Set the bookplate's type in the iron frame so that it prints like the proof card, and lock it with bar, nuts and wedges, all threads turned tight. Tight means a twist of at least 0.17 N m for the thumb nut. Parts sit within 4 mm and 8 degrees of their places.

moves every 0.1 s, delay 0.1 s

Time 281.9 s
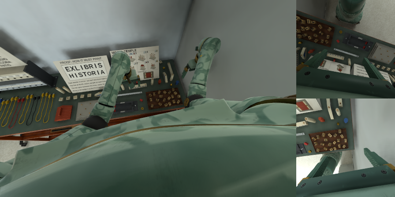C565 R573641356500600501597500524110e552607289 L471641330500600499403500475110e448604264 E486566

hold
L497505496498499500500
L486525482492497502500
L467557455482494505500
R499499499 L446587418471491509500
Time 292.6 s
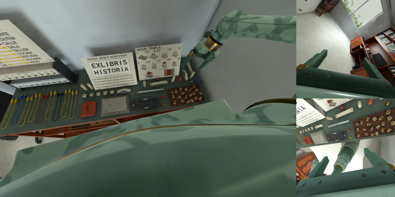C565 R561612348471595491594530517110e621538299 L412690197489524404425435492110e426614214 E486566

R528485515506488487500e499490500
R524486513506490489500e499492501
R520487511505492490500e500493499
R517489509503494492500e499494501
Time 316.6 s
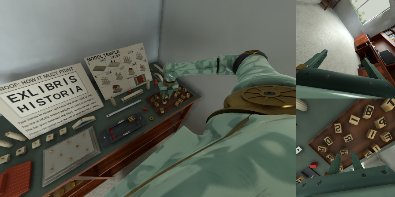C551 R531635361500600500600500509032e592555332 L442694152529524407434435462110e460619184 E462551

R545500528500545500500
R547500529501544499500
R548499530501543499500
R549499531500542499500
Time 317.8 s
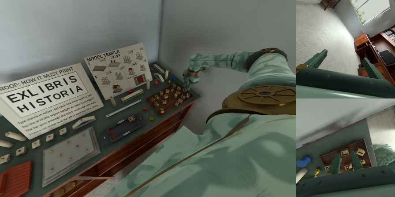C551 R572638386500600499540500408032e599551328 L442694152529524407434435462110e460619183 E462551

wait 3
R499500500
hold
hold
R500499499
hold
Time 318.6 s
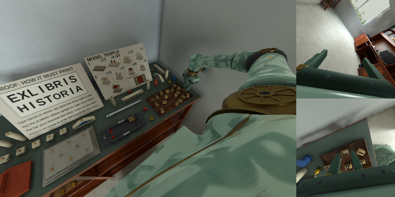C551 R572638386500600500540500408032e599551328 L442694152529524407434435462110e460619183 E462551

R500502500
R500507502500499500500
R500511502
R500512501
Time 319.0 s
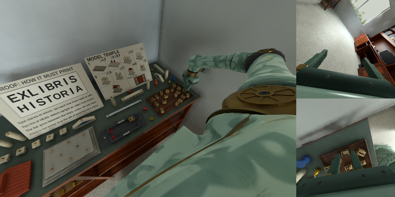C551 R572640387500600500541500409032e598552328 L442694152529524407434435462110e460619184 E462551

R500511500
R500509500
R500506500
hold
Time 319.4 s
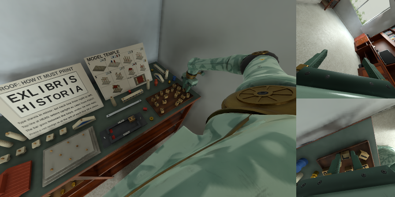C551 R572644387500600500541500409032e597554329 L442694152529524407434435462110e460619184 E462551

hold
R500499500500500500484
hold
R500500500
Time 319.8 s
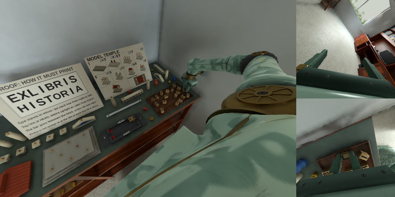C551 R572645387500600500541500409025e596555329 L442694152529524407434435462110e460619184 E462551

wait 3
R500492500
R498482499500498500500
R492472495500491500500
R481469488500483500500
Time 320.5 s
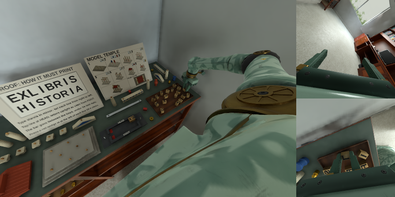C551 R571641387500600500542500409025e597553329 L442693152529524407434435462110e460619183 E462551

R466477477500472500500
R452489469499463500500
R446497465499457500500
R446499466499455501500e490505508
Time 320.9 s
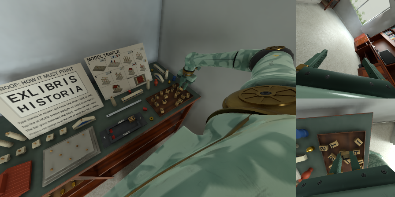C551 R558632379501600500572500431025e600549327 L442694152529524407434435462110e460619184 E462551

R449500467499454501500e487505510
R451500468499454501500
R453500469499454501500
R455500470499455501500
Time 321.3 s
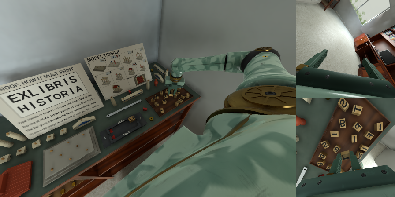C551 R537633365500600500599500490026e595552331 L442694152529524407434435462110e459620184 E462551

R456500471499455500500
R456500471500455500500
R455499472500455501500
R455499471499455501500
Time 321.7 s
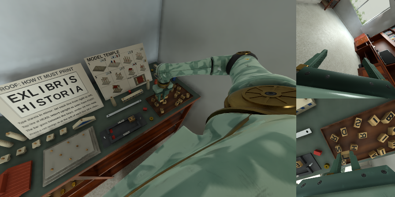C551 R518633353501600500585500553025e585558336 L442694152529524407434435462110e459619184 E462551

R455499470499455501500
R453500469500454501500
R451500469500454501500e453514510
R450499468500455500500e448512508
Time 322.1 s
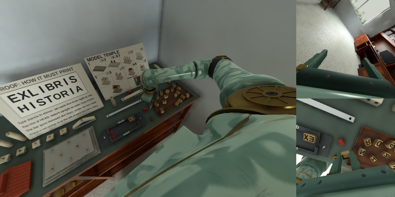C551 R499633340500600500534500594025e570565341 L442694152529524407434435462110e459619184 E462551

R447499466500456500500e444512505
R448500465500460501500
R454502469500467501500
R462504475500474501500
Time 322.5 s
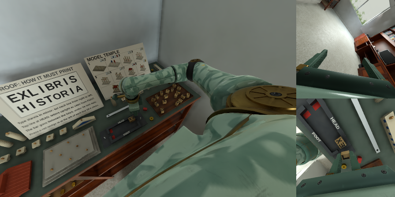C551 R478632326500600500472500596025e548570342 L442694152529524407434435462110e460619184 E462551

R477509485500484501500
R491513493500493500500
R499510498499498500500
hold
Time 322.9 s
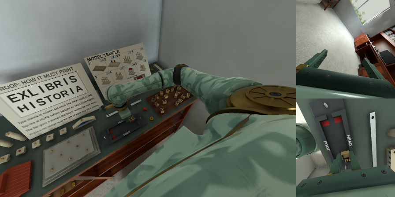C551 R467636319500600500448500586025e536574340 L442694152529524407434435462110e460619184 E462551

hold
hold
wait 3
R501500501
hold
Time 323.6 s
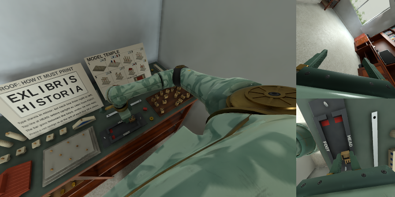C551 R467637319500600499448501585025e536574340 L442694152529524407434435462110e460619184 E462551

hold
hold
R500503499
R500508499
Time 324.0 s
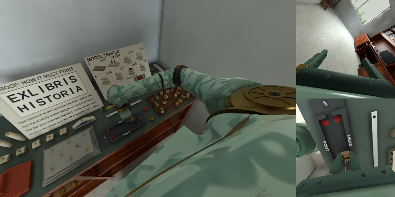C551 R467637319500600499448501585025e536575340 L442694152529524407434435462110e460619184 E462551

R501512499501499500500
R501512500
R500510501
R500507502
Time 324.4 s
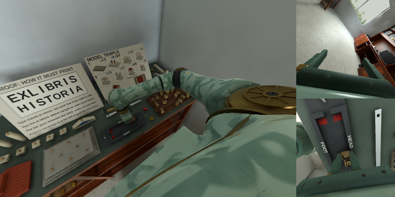C551 R467642319500600500447500585025e536577338 L442694152529524407434435462110e460619184 E462551

R501503502
R501500502
hold
hold
R501500501500500500510
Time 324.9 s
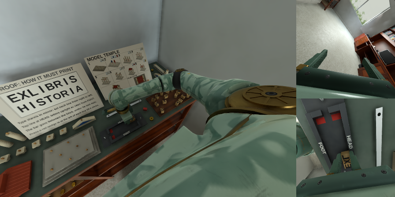C551 R468643320500600500447500585025e537578338 L442694152529524407434435462110e460619184 E462551

R501500501500500500507
hold
hold
hold
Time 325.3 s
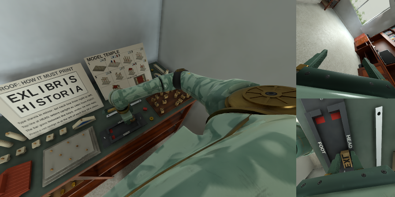C551 R468643320500600500447500585032e537578338 L442694152529524407434435462110e460619184 E462551

hold
hold
R500492500
R501484501
R511479505
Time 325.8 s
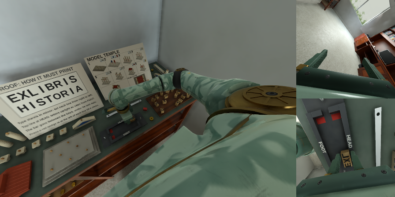C551 R468641320500600500447500585032e537577338 L442694152529524407434435462110e460619184 E462551

R524480511500499500500
R540487518500498500500
R551496523500497499500
R559500525499496499500
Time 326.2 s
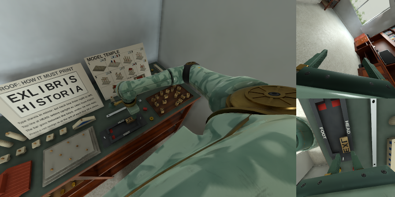C551 R480635326500600500446500584032e547572342 L442694152529524407434435462110e460619184 E462551

R560500526499496500500
R561500526500496500500
R561500526500495500500
R561500527500495499500
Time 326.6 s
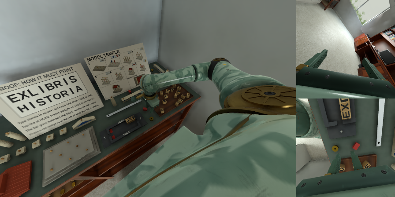C551 R505635337499600500441500580032e572566340 L442694152529524407434435462110e460619184 E462551

R560500527500496499500
R560500527500496500500
R560500526500496500500
R559500526500496500500
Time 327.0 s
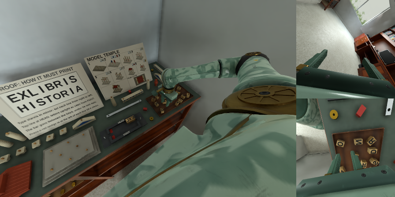C551 R530635348500600500436500577032e593556331 L442694152529524407434435462110e460619184 E462551

R557500525500496499500
R549500521500497499500
R540501517500498500500
R525505511500498500500
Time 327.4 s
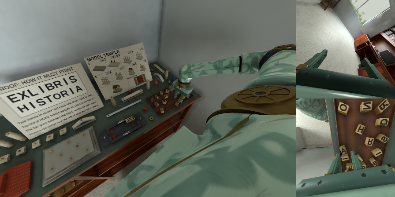C551 R551635358500600500432500573032e604547323 L442694152529524407434435462110e460619184 E462551

R512509505
R503508501
R501503500
hold
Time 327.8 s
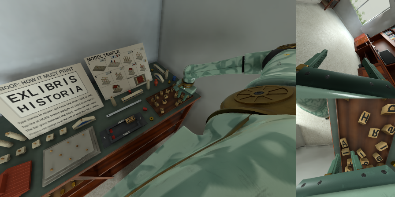C551 R557638360500600500431500572032e605546322 L442694152529524407434435462110e460619183 E462551

hold
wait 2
R499500500
R498500500
hold
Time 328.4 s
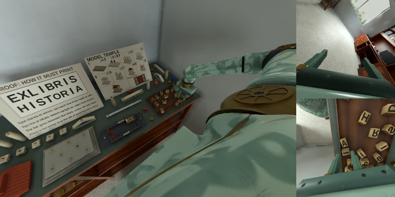C551 R556638360500600500431500572032e605546322 L442694152529524407434435462110e460619184 E462551

hold
hold
R501504499
R501508499
R501511500
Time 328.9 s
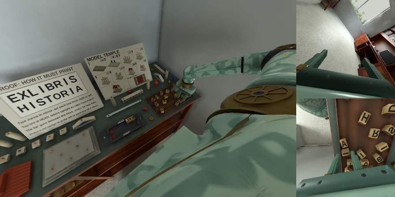C551 R556639360500600500431500572032e605546322 L442694152529524407434435462110e460619184 E462551

R501512500
R500511500
R500508499
hold
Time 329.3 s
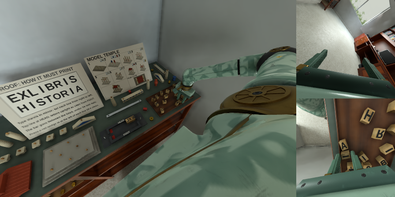C551 R556644360500600500431500572032e604548324 L442694152529524407434435462110e460619184 E462551

hold
hold
R500500500500500500484
hold
hold
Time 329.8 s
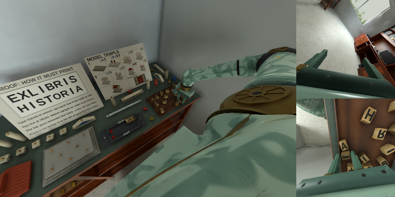C551 R557644360500600500431500572025e603549324 L442694152529524407434435462110e460619184 E462551

hold
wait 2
R500491500
R498482500
R490473496
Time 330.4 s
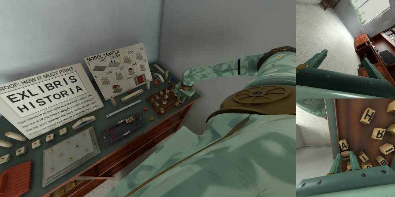C551 R557642360500600500431500572025e604548323 L442694152529524407434435462110e460619183 E462551

R478469490500501500500
R460477482500503500500
R445490475500504500500
R437498471500504500500
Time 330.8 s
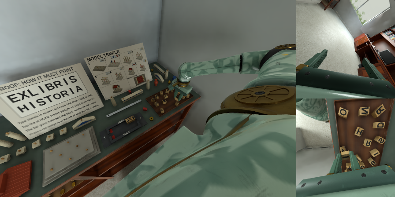C551 R545632355500600500433500574025e604547324 L442694152529524407434435462110e460619184 E462551

R436499471500504500500e465527525
R436499470500504500500
R435499470500504500500
R436500470500505501500
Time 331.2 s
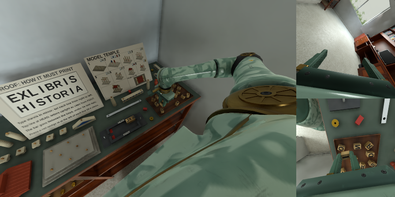C551 R518632342501600500437500578025e590558333 L442693152529524407434435462110e460619184 E462551

R436500470500505501500
R436500470500505500500
R436500470500504500500
R436499471500504501500
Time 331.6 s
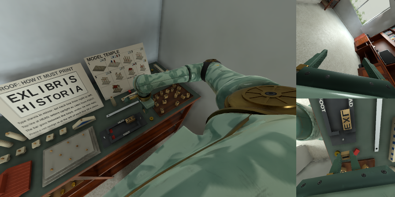C551 R491632330501600500443500582025e565568341 L442693152529524407434435462110e460619183 E462551

R439499471500504501500
R447501474500503501500
R458505479500502501500
R475510488
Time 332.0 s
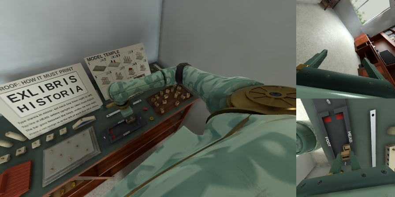C551 R468633319500600500447500585025e538573341 L442694152529524407434435462110e460619184 E462551

R490513495
R498510499
R500504500500501500500
hold
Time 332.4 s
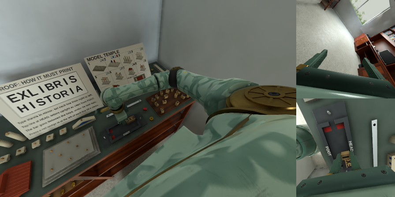C551 R463637316500600500447500585025e531576338 L442693152529524407434435462110e460619183 E462551

hold
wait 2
R501500500
R502500501
hold
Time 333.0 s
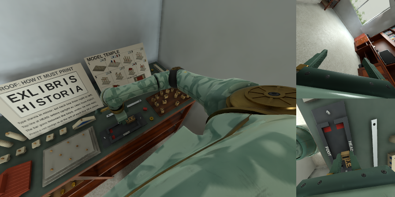C551 R463637316500600500448500585025e531576338 L442694152529524407434435462110e460619184 E462551

hold
hold
R500505499
R500511499
R500515499
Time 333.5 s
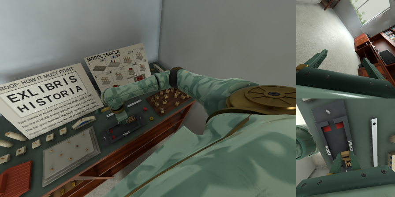C551 R463638317500600500448500585025e532576338 L442694152529524407434435462110e460619184 E462551

R500514500
R501510501
R501506502
R501503503
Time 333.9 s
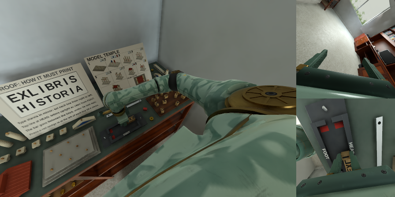C551 R463643317500600500448500585025e532579336 L442694152529524407434435462110e460619183 E462551

hold
R500500501
hold
hold
R500500501500500500510
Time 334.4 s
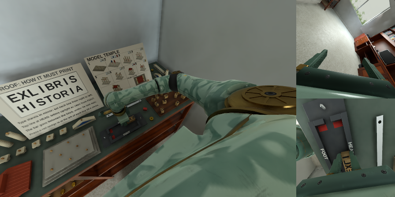C551 R464644317500600500448500585025e532580336 L442694152529524407434435462110e460619184 E462551

R500500501500500500507
hold
hold
hold
hold
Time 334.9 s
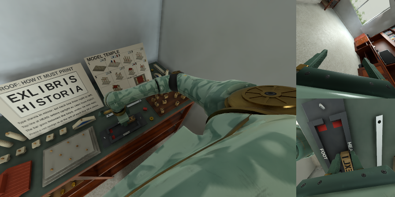C551 R464644318500600500448500585032e532580336 L442694152529524407434435462110e460619184 E462551

R500492500
R501484501
R509478507500503500500
R519478516500505500500
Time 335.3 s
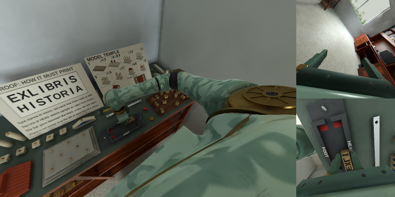C551 R464640318500600500448500585032e533578337 L442694152529524407434435462110e460619184 E462551

R532485527500508500500
R542494535500511500500
R549499540500513500500
R551500542500514499500
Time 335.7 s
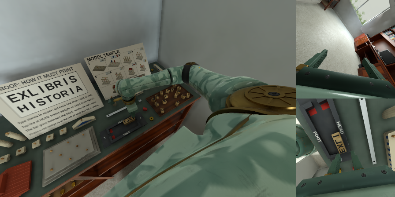C551 R478635330499600500460500592032e546572342 L442694152529524407434435462110e460619183 E462551

R550500542500515499500
R550501542500516499500
R551501541500517500500
R551500541500517500500
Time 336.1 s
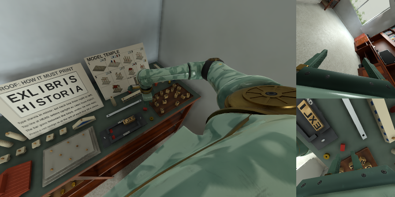C551 R499635348500600500481500598032e567567341 L442694152529524407434435462110e460619183 E462551

R550500541500516499500
R550499542500516499500
R550500542500516500500
R551500542501516500500
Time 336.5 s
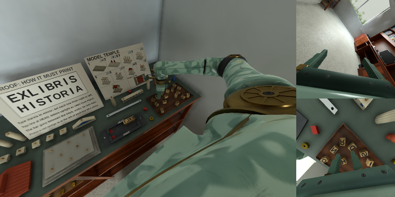C551 R520635365500600499505501600032e582561337 L442694152529524407434435462110e460619183 E462551

R549500541501514499500
R547500539501512499500
R540500533500510500500
R532500526500507500500
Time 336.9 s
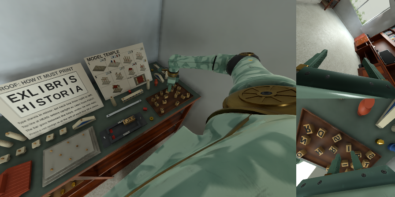C551 R540635382500600500524500597032e588558334 L442693152529524407434435462110e460619183 E462551

R521504517501504500500
R511509508501502499500
R503507502
hold
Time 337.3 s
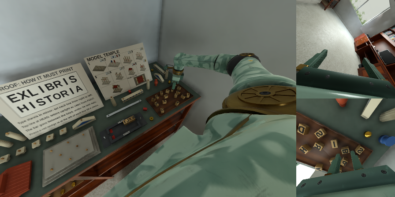C551 R548637388500600500530500596032e589558334 L442693152529524407434435462110e460619183 E462551

R500500500
hold
hold
R499505499
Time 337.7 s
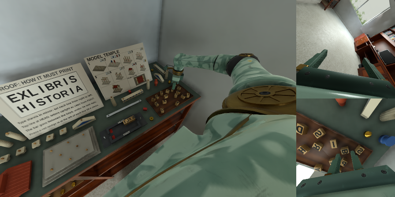C551 R548638388500600500530500596032e588559334 L442693152529524407434435462110e460619183 E462551

R499510499500501500500
R499513499
R500513500
R500511500
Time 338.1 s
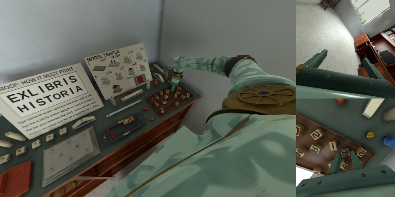C551 R547642388500600500530500595032e587560334 L442693152529524407434435462110e460619183 E462551

R500507500
R500503500
hold
R500500499
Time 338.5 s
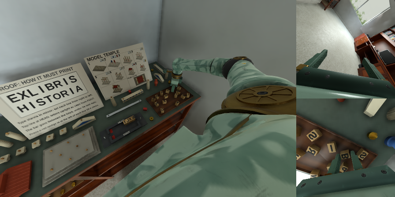C551 R548645388500600500530500595032e586562334 L442693152529524407434435462110e460619183 E462551

R500500499500500500484
hold
hold
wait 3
R500491500
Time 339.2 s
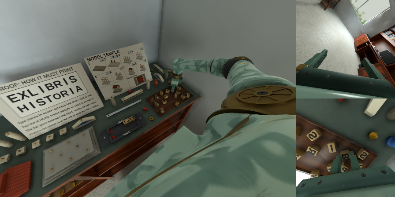C551 R548645388500600500530500595025e586562334 L442693152529524407434435462110e460619183 E462551

R499482499500498500500
R493473495500489501500
R485470488500479501500
R473477478499468500500
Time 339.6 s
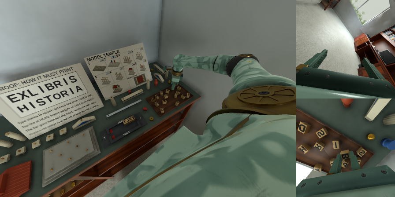C551 R546637387500600500520500598025e588559334 L442693152529524407434435462110e460619183 E462551

R465487471499460500500
R461496468499456500500
R463499468499455501500
R465500470499455501500e489504505
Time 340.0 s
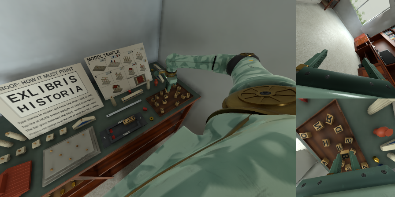C551 R532632375500600500464500593025e589558334 L442694152529524407434435462110e460619183 E462551

R466499471499455501500
R466499473500455500500
R468500473500455500500
R469500474499456501500
